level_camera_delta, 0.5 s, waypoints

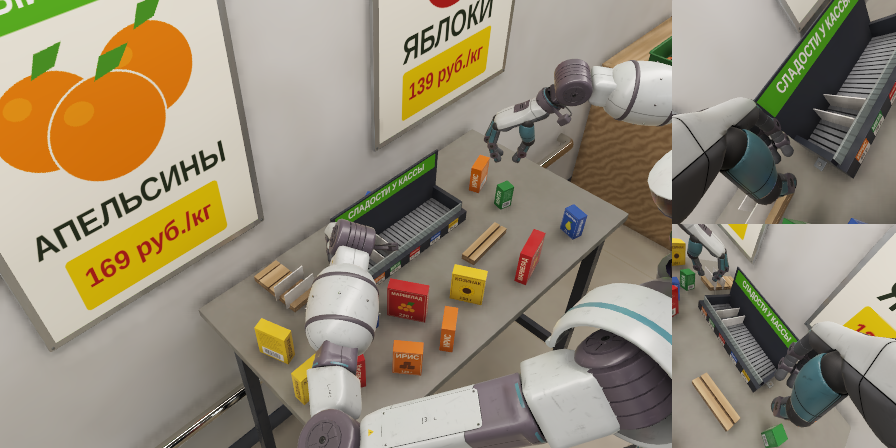R 387 1074 1311, 0 100 0, -94 0 34, 24, tips 21 36 153, 34 80 155, 9 80 154. L -56 1216 1084, -15 99 5, 23 8 -97, 24, tips 21 -35 153, 34 -80 154, 9 -80 154. Base. Camera 1338, -4 70 71, 100 5 0

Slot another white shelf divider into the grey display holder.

R500500501500500500501t500499500i500500500m500500500 L375515513499439501501t500499500i500500500m500500500 B500500500
